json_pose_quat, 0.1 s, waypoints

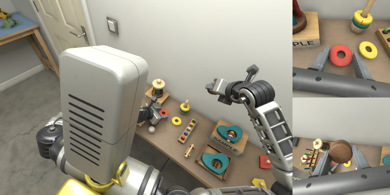R 471 -236 306, 64 34 -68, 19 -94 -29, 48. L 464 -50 26, 68 -44 -58, -55 -83 -1, 54. Base. Camera -24 -142 736, 60 24 -77, 41 -91 3
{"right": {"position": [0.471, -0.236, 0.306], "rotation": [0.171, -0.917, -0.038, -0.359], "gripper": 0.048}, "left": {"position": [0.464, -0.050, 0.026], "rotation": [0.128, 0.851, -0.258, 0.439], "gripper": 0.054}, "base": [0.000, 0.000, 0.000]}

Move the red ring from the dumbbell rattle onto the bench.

{"right": {"position": [0.471, -0.236, 0.305], "gripper": 0.030}, "left": {"position": [0.464, -0.050, 0.018], "rotation": [0.128, 0.851, -0.259, 0.438], "gripper": 0.049}}
